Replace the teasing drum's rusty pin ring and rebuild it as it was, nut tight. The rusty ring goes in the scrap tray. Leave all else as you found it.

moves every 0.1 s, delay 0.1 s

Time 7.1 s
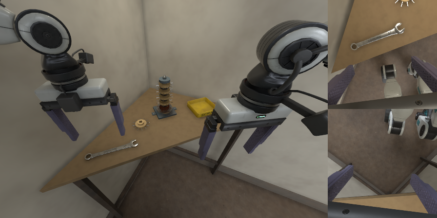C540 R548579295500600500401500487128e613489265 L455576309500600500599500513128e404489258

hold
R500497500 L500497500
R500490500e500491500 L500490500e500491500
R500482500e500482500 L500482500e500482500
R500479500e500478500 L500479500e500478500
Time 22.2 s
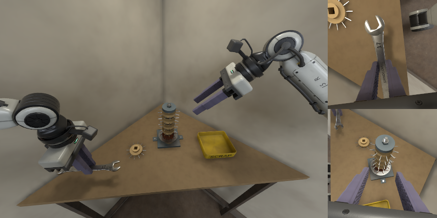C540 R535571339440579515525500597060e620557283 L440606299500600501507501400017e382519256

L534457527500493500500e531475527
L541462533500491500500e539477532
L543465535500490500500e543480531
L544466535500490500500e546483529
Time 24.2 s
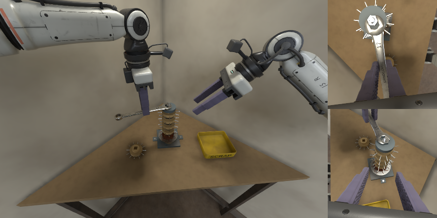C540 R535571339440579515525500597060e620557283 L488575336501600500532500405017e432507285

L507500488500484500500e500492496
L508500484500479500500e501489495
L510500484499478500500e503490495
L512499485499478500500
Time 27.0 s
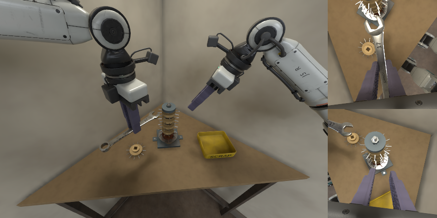C540 R532571340464591519556505582032e609550294 L478575313501600501570500429017e414497273

R490497502485545485500e462440516 L443500476e453507466
R490497500487548493500e471450506 L443500476499500501500e455511463
R489497499489550497500e475462502 L443500477e458515460
R487497500491551499500e475475502 L443500478e461519458
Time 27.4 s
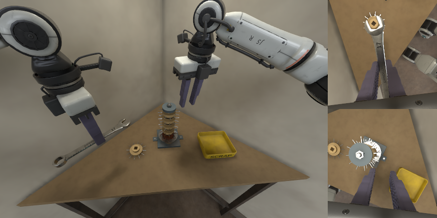C540 R527570341496600508596501528032e593526303 L454575303501600501570500429017e393500258

R484496502495551500500e479486503 L445500478e467521458
R484497503499551500500e483491502 L450500480
R484497503500551500500 L462499485
R484496504500551500500 L474500490
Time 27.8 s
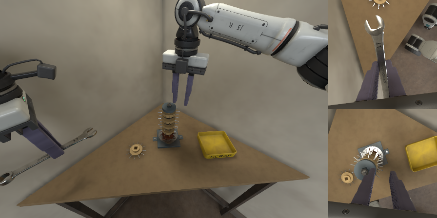C540 R520569342500600500588500452032e583518304 L430575294502600501570499429017e377510239

R484497504500551500500 L487500495
R484498504500550500500 L496499499
R487501503501542500500
R491507502501531501500
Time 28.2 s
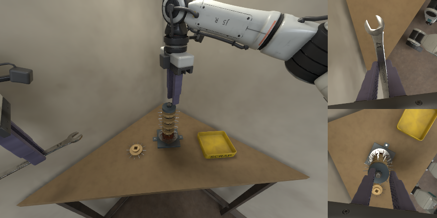C540 R513568344500600500530499404032e575515305 L423576291501600500570500429017e374514234

R495514501500517501500
R499518501
R500514500
R500508500500500500468
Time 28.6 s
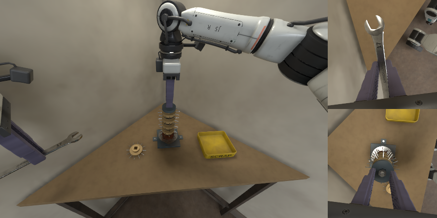C540 R510573344500600500500500400032e574517305 L423575291501600500570500429017e374514234

hold
hold
R500500500
hold
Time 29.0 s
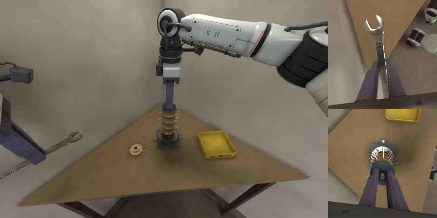C540 R510575344500600500500500400016e574518306 L423575291501600500570500429017e374514234

hold
hold
hold
R500500500500476500500
R500500500500452500500
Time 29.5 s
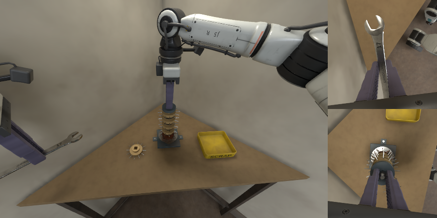C540 R510575344500600500505500400016e574518306 L423575291501600500570500429017e374514234

R500500500500445500500
R500500500500444500500
R500500501500443500500
R500500501500444500500
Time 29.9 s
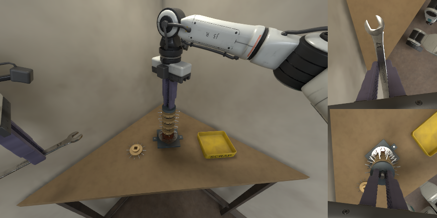C540 R510575344500600500578500437016e574520306 L423575291501600500570500429017e374514234

R500500501500444500500
R500500501500444500500
R500500501500444500500
R499500501500444500500
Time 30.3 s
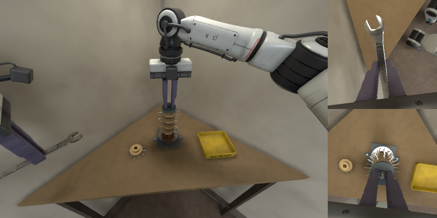C540 R510575344500600500600500507016e573522307 L423575291501600500570500429017e374514234

R499500501500443500500
R499500501500443501500
R499500501500444501500
R499500500500444500500
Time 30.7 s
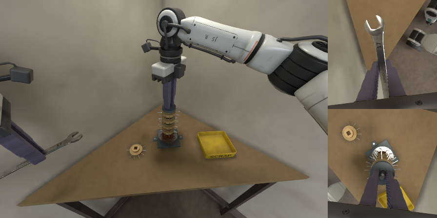C540 R510575344500600500551500586016e573524307 L423575291501600500570500429017e374514234

R499500500500443500500
R499500500500443500500
R499500500500444500500
R499500500500444500500
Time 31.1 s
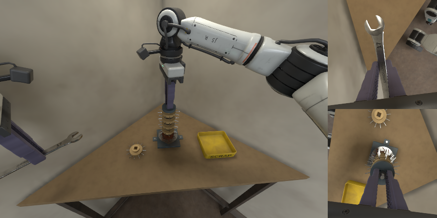C540 R510575344500600500469500595016e573525307 L423575291501600500570500429017e374514234

R499500500500443500500
R499500500500443500500
R499500499500444500500
R499500499500444500500e500493499
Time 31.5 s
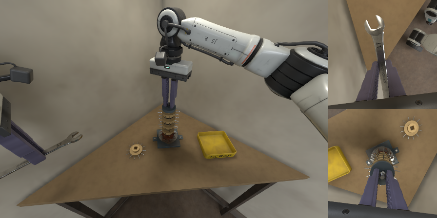C540 R510575344500600500408500539016e573526308 L423575291501600500570500429017e374514234

R499500499500443500500e501490498
R500500499500443500500
R500500499500444500500
R500500499500448500511
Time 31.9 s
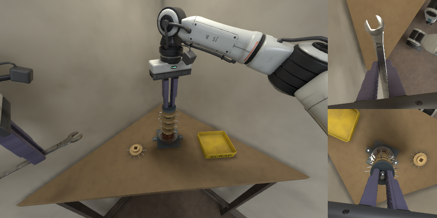C540 R510574344500600500410500456016e574524307 L423575291501600500570500429017e374514234

R500500500500467500500
R500500500500488500500
hold
hold
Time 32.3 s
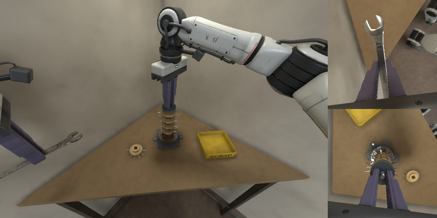C540 R510574344500600500435500424026e574525307 L423575291501600500570500429017e374514234

hold
R500500500500504500500
R500500500500524500500
R500500500500546500500
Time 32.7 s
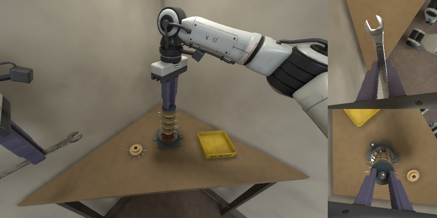C540 R510574344500600500430500429027e573525307 L423575291501600500570500429017e374514234

R500500500500556500500
R500500500500557500500
R500500500500557500500
R500499500500558500500e501493498
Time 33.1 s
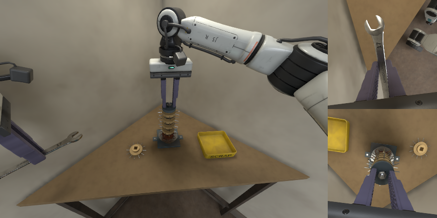C540 R510575344500600500400500504027e573524307 L423575291501600500570500429017e374514234

R500499500500558500500
R500500500500558501500
R500500500500557501500
R501500500500557500500
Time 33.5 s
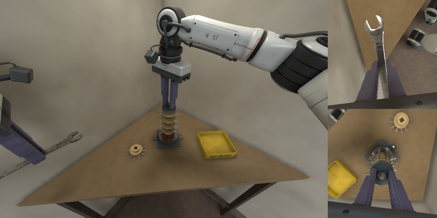C540 R510574344500600500439500579027e574522307 L423575291501600500570500429017e374514234

R500500500500557500500
R499500500500558500500
R500500500500558500500
R500500500500557501500
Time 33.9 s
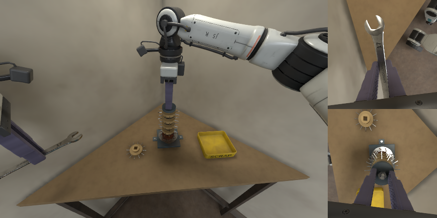C540 R510574344500600500522500598027e573520306 L423575291501600500570500429017e374514234

R500500500500557501500e502493498
R500500500500558500500
R500500500500558500500
R500500500500557500500
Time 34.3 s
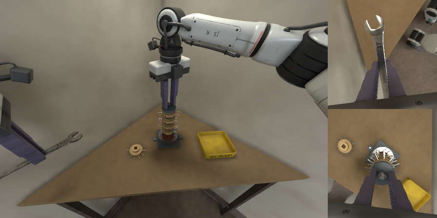C540 R510575344500600500589500546027e574518306 L423575291501600500570500429017e374514234

R501499500500557500500
R500500499500557500500
R500500500500557500500
R500500500500558500500
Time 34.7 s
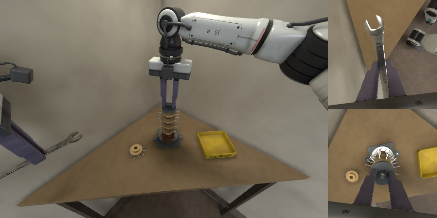C540 R510575344500600500593500462027e574516305 L423575291501600500570500429017e374514234

R500500500500558500500
R500500500500553500473e499491497
R500500500500533500500
R500499500500512500500
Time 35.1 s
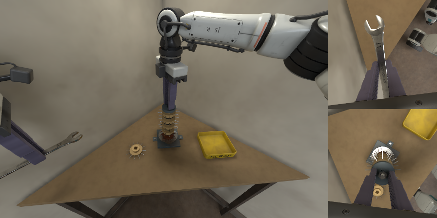C540 R510575344500600500537500407027e573513304 L423575291501600500570500429017e374514234

R500500500
hold
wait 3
R500500500500476500500
R500500500500451500500
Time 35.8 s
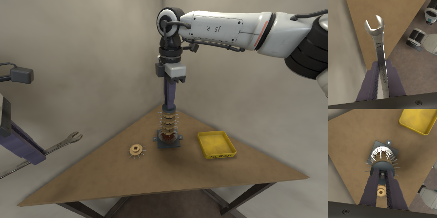C540 R510575344500600500533500406016e573513304 L423575291501600500570500429017e374514234

R500500500500443500500
R500500500500443500500
R500500500500443500500
R500500501500443500500
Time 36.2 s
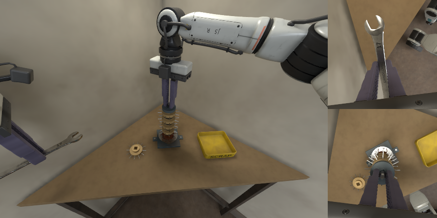C540 R510575344500600500590500457016e574516305 L423575291501600500570500429017e374514234

R500500501500443500500
R500500501500443500500
R499500501500443500500
R499500501500443500500
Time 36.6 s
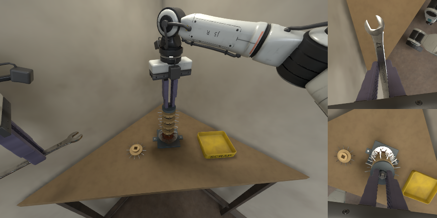C540 R510574344500600500591500541016e574518306 L423575291501600500570500429017e374514234

R499500500500443500500
R499500500500442500500
R499500500500442500500
R499500500500443500500
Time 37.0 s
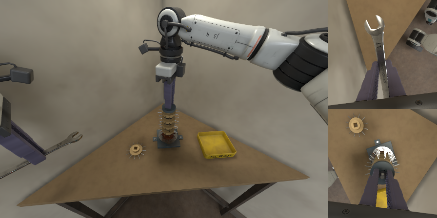C540 R510574344500600500527500596016e574521306 L423575291501600500570500429017e374514234

R499500500500443500500e499501500
R499500500500443500500
R499500500500443500500
R499500500500442500500
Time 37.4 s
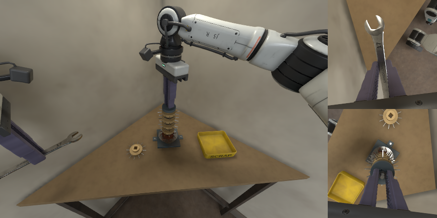C540 R510574344500600500444500583016e574521307 L423575291501600500570500429017e374514234

R499500499500442500500
R499500499500443500500
R499500499500443500500
R499500499500442500500
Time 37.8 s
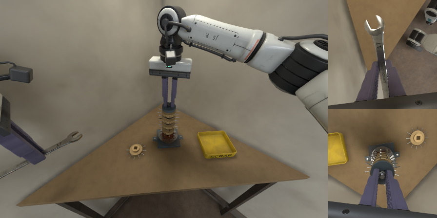C540 R510574344500600500401500511016e573523307 L423575291501600500570500429017e374514234

R500500499500442500500
R500500499500447500511
R500500499500467500500
hold
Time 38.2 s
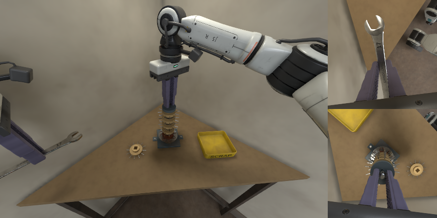C540 R510574344500600500426500433016e573525307 L423575291501600500570500429017e374514234

R500500500
R500500501500504500500
R500500500500524500500
R500500500500546500500e501495499
